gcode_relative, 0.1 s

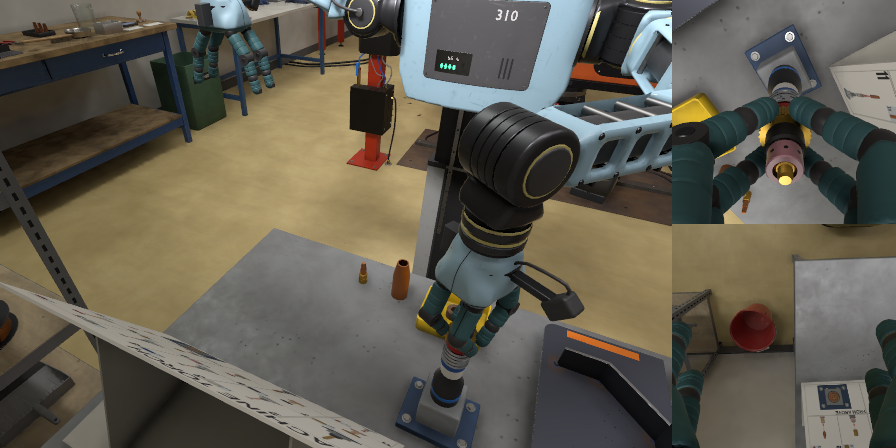R 365 -371 347, 0 0 -100, 0 100 0, 112, tips 19 -66 131, 19 66 131, -19 66 131, -19 -66 131. L 591 124 191, 0 0 -100, 89 -46 0, 5, tips 20 10 129, 19 -11 130, -19 -13 130, -19 13 130. Base. Camera 914 136 554, -71 -39 -59, -48 88 0

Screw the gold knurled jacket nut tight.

T2 G91 G1 X-0.3 Y0.3 Z-0.1 A0.0 B0.1 C-12.8 S0.0
